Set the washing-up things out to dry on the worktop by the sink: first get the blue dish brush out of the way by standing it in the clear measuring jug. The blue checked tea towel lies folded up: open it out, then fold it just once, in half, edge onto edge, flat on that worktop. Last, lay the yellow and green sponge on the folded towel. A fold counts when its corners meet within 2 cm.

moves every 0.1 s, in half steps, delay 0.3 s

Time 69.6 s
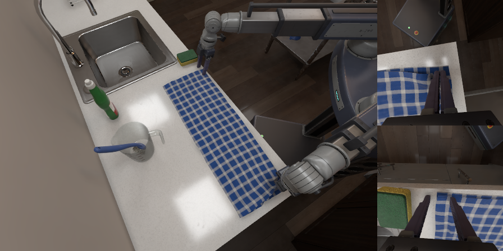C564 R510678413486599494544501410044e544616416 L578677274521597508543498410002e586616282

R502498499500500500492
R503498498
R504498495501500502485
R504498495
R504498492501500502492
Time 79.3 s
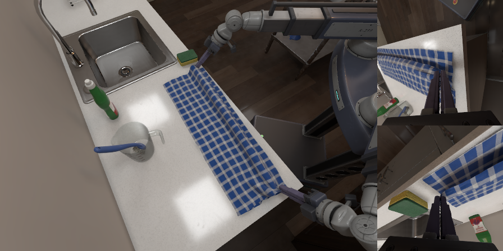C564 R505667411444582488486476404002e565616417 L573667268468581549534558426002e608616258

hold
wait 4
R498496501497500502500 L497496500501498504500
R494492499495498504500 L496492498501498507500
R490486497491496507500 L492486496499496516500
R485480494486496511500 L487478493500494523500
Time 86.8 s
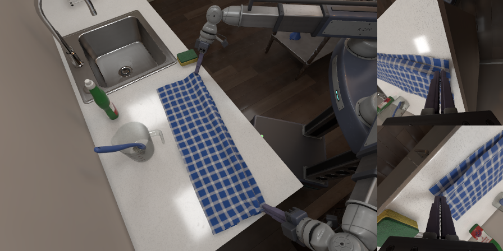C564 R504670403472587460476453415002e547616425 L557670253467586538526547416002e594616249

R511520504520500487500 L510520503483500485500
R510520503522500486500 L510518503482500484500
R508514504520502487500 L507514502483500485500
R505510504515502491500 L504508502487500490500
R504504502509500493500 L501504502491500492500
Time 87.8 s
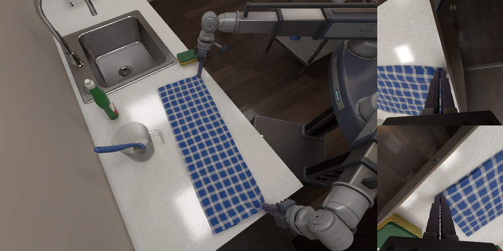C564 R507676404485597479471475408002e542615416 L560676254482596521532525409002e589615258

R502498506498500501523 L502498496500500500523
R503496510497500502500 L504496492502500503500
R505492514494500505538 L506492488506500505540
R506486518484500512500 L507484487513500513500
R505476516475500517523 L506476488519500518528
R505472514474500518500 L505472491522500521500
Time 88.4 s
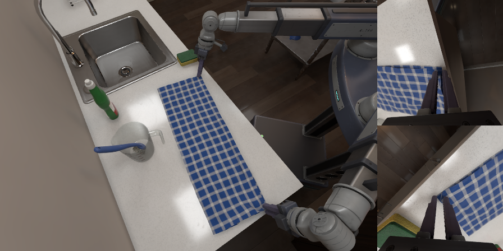C564 R507676405484596477471473408018e542616417 L560676253481596522532527409013e589616257

R503472508478500514500 L504472495519500518500
R502480503486500511500 L500480497514500512500
R498486501491500507500 L500486500509500508500
hold
L501496502
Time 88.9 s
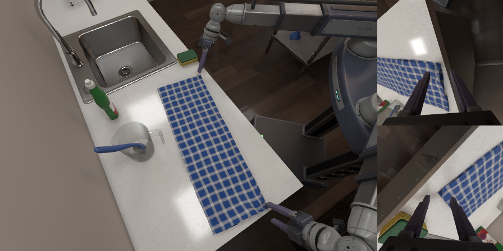C564 R509670408472588461476454415046e550616428 L561671250468588536527545415046e597616248

R501498502
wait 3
R501496502500500503500 L501496502501500502500
R501494504499498506504
R502490509500496513500 L504494499504500502500
R501486514502494519510 L504492499505500504500
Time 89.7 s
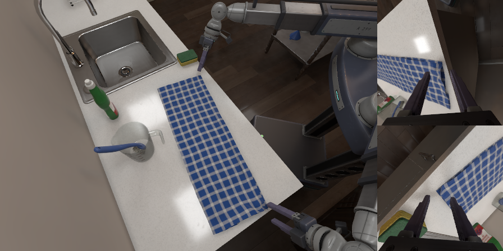C564 R508669408470586458477451416046e552616430 L561669250466586538525548416046e598616246

R504480518502492526500 L506490498506500505500
R506476524503490530516 L509488498506500505500
R508476529507488532500 L510484497508500507500
R507478532512486531507 L512480496509500508500
R507484535516486528500 L512478496511500511500
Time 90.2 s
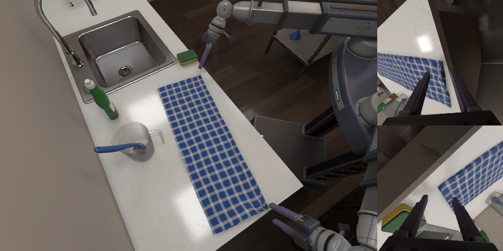C564 R509666410460581457489449415060e557616432 L562668249464583542524552418046e600616244

R505488539520484525508 L515474496511500511500
R498492542523484523500 L515472496513500513500
R489494544524484522503 L516472495511500511500
R476498544526482518500 L514474495511500511500
R465504543528482514500 L512476496512500509500
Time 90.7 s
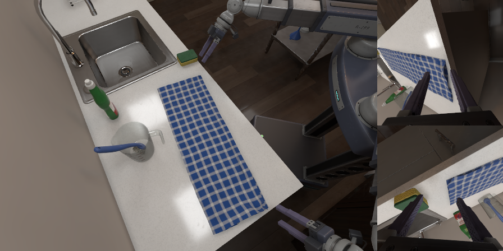C564 R510662419446575461512461409077e568616437 L565663248457576549519561423046e605616239

R455508540530482509500 L509478495509500508500
R454510538529482508500 L508482497508500507500
R459508532525484506500 L507484499506500505500
R468506527521486504500 L506486501505500504500
R476504518514490502500 L504490499502500503500
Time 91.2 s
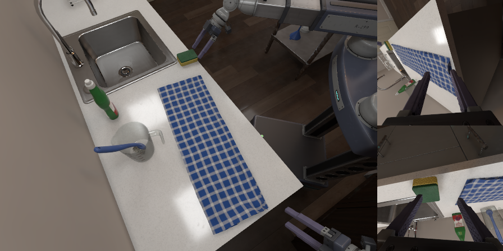C564 R503663429442576470530486406080e565616441 L568658247450567555514569429046e611616234

R487502513508494501500 L503492500501500502500
R495500506
L501496502
hold
hold
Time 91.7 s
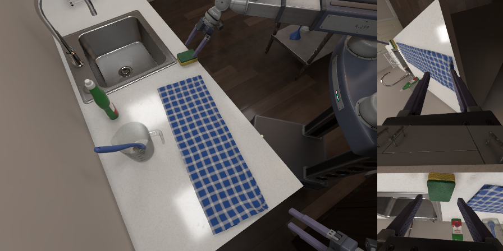C564 R496665434442578475539500408080e556616443 L569656246449563558512572432046e613616233

R497504500502500496500
R494510499502500493500
R490518497505498486500
R490526497507498479500
R492534496512500473500
R494536499514500469500
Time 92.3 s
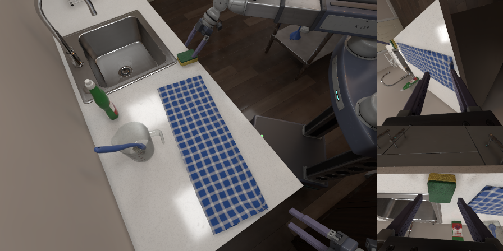C564 R495666434445580476539500408080e555616443 L569656246449563558512572432046e613616232

R497530500514500469500
R498522501513500475500
R500514500509500483500
R502506499504500489500
R501502502502500493500
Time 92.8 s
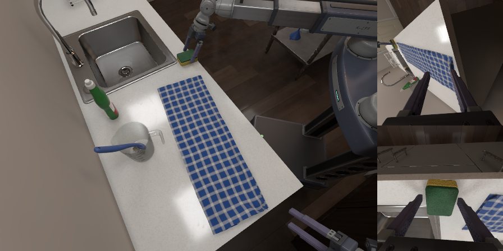C564 R494674434466593485539499408080e541616439 L569656246449563558512572432046e613616233

hold
hold
hold
R501500502500500500497
R501500502500500500496
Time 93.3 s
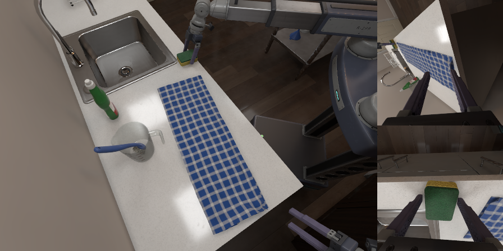C564 R494675433473596488539500408080e535615436 L569655246449564558512572431046e613615233

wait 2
R498498501500500503497
hold
R501500502500500500497
hold
R501500502500500500497
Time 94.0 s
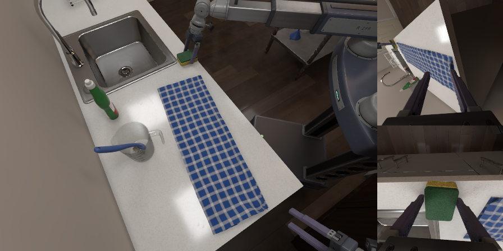C564 R494675433473596488539500408073e535615436 L569655246449564558512572431046e613615233

hold
R501498502498500501497
hold
R501500502500500500497
hold
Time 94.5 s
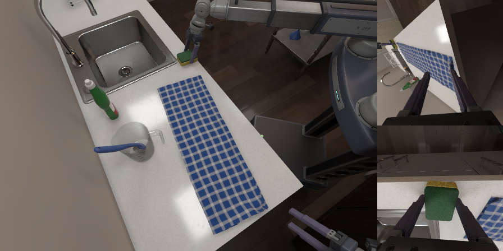C564 R494675433473596489539500408067e536615436 L569655246449564558512572431046e613615233

R500500500500500500497
hold
R498500501498500501497
hold
R500500503500500500497
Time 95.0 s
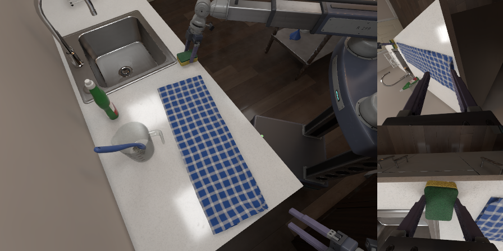C564 R494675433473596488539500408059e536615436 L569655246449564558512572431046e613615233

R501500502
hold
hold
hold
R500498500498500504500
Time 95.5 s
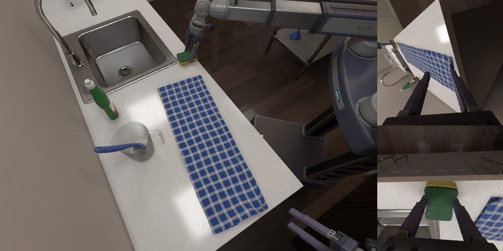C564 R494675433473596488539500408055e535615436 L569655246449564558512572431046e613615233

R500494497496500508500
R502488493493500513497
R503482485490500520496
R501474469488500527508
R502468450486500531500
R502468430486500528497
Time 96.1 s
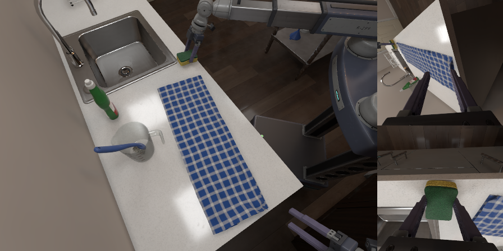C564 R494674432467593485539499408055e538615437 L569656246449564558512572431046e613615233

R503472416489500521500
R503480409492500516500
R503484406496500511500
R502490408496500508508
R503492406496498505497
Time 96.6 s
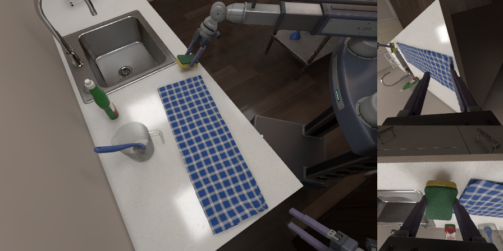C564 R494667416448582477539499408054e551615429 L569655246449564558512572431046e613615233

R502496408
R503502409499500498500
R503506409501500494508
R502510415502500493500
R501506446
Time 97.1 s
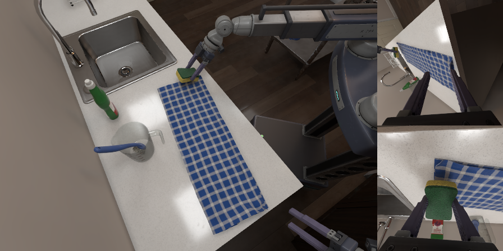C564 R494665393444579475540499408049e554615410 L569656246449564558512572431046e613615233

R501502482
R501500502500500500500
hold
hold
R500500497500500500500
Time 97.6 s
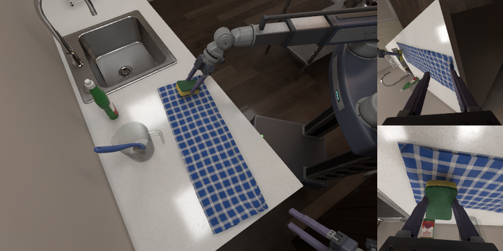C564 R495667379447582476539499408050e553615396 L569656246449564558512572431046e613615233

R500500490
R500502477500500497500
R500506467504500495500
R500512457505500491500
R500516452507500487500
R501522459508500481500
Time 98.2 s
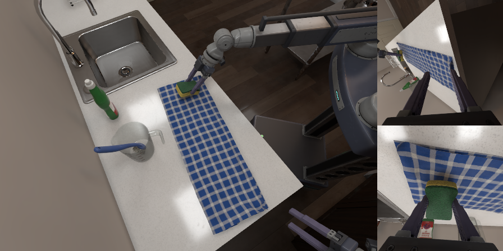C564 R495667376448582477539499408050e552615394 L569656246449564558512572431046e613615233

R501524472510500477500
R498522484510500477500
R499516493508500481500
R500510497505500486500
R503506500504500492500
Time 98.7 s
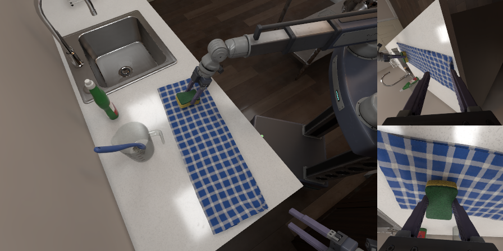C564 R495672366459590482539500408050e545615382 L569656246449564558512572431046e613615233

R501502502
R501500502500500497500
hold
R500498503500500500500
hold
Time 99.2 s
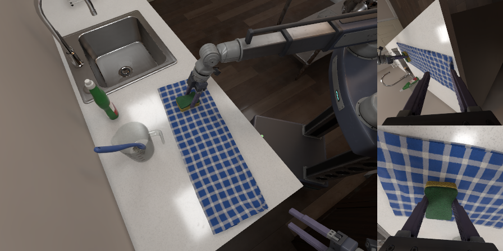C564 R494675365469594487539500408050e538615378 L569656246449564558512572431046e613615233

R501498502
R501498502500500500530
hold
hold
hold
hold
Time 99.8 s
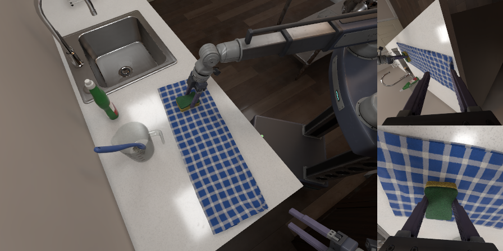C564 R494675365470594487539500408050e538615378 L569656246449564558512572431046e613615233

hold
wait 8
R500496503498500501500
R500494503496500505500
R501488502494500512500
R502482503492500519500
